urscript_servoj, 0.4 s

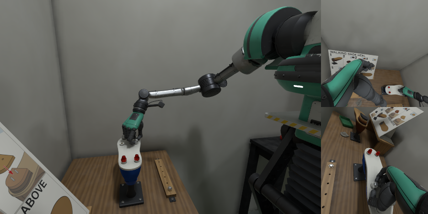R joints 19 50 -18 72 85 -65 -65, 469 -387 167, -1 -2 -100, 59 80 -2, 13, tips 17 27 106, 17 67 107, 6 43 74, -10 41 66, -22 40 59. L joints 71 18 -25 100 57 -106 85, 498 30 646, -4 -73 -68, -93 -23 29, 96, tips 15 12 123, 21 -106 124, 4 -106 125, -13 -107 122, -28 -104 102. Torso joints 428. Base. Camera 514 262 494, -23 -94 -24, -97 23 2
servoj([0.3272, 0.8743, -0.3162, 1.2616, 1.4823, -1.1421, -1.1345]) # right
rq_move(221) # right
set_thumb([0.017, 0.027, 0.106]) # right
set_index([0.017, 0.067, 0.107]) # right
set_middle([0.006, 0.043, 0.074]) # right
set_ring([-0.010, 0.041, 0.066]) # right
set_little([-0.022, 0.040, 0.059]) # right
servoj([1.2325, 0.3131, -0.4370, 1.7397, 0.9892, -1.8415, 1.4903]) # left
rq_move(0) # left
set_thumb([0.015, 0.012, 0.123]) # left
set_index([0.021, -0.106, 0.124]) # left
set_middle([0.004, -0.106, 0.125]) # left
set_ring([-0.013, -0.107, 0.122]) # left
set_little([-0.028, -0.104, 0.102]) # left
set_torso([0.428])
set_base([0.000, 0.000, 0.0000])

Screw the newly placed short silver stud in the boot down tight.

servoj([0.5358, 0.7932, -0.4031, 1.0132, 1.5309, -1.4062, -1.5651]) # right
rq_move(237) # right
set_thumb([0.018, 0.032, 0.106]) # right
set_index([0.018, 0.065, 0.108]) # right
set_middle([0.006, 0.044, 0.074]) # right
set_little([-0.021, 0.039, 0.059]) # right
servoj([1.2328, 0.3125, -0.4369, 1.7424, 0.9899, -1.8432, 1.4924]) # left
set_base([0.000, 0.000, 0.0001])
